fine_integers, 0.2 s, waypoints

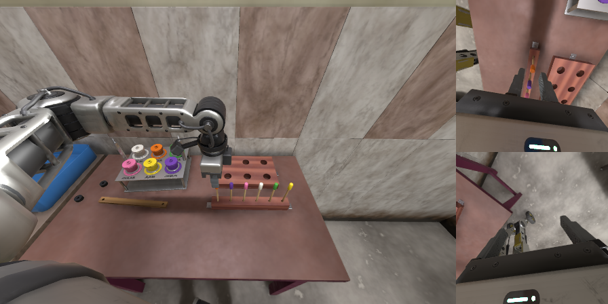R 270 -400 1053, 0 0 -100, -34 -94 0, 110. L 376 135 976, 1 0 -100, 97 22 1, 30. Base. Camera 120 23 1341, 70 21 -68, 28 -96 0
27041,-40020,105269,-30914,5450,-36,11000,37644,13549,97637,19544,24560,95,3019,0,0,0

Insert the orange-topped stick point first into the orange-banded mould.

27042,-40022,105267,-30914,5451,-36,11000,37871,13523,95737,19530,24544,-96,3020,0,2,-2
